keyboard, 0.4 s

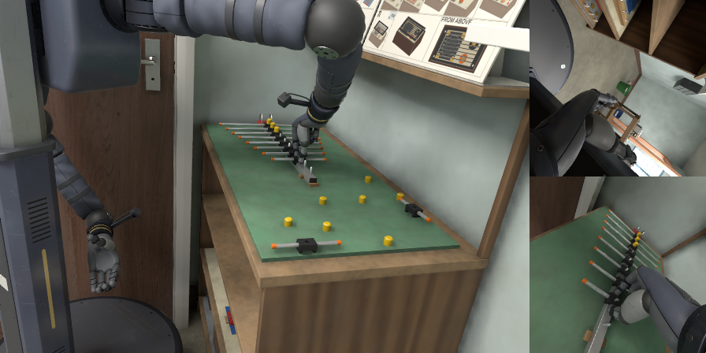R 123 374 1058, 0 100 0, -26 0 97, 11, tips 16 28 125, 15 63 126, 7 45 63, -10 43 56, -21 42 51. L -332 596 841, 7 -48 -87, -47 -79 40, 96, tips 15 12 123, 21 -106 124, 4 -106 125, -13 -107 122, -28 -104 102. Base. Camera 1217, 3 38 92, 100 -9 0

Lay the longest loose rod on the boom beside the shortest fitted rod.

R> r13 z10 thumb 0 -6 0 index 0 9 0 middle 0 -3 3 ring 0 -1 4 little 0 -3 3
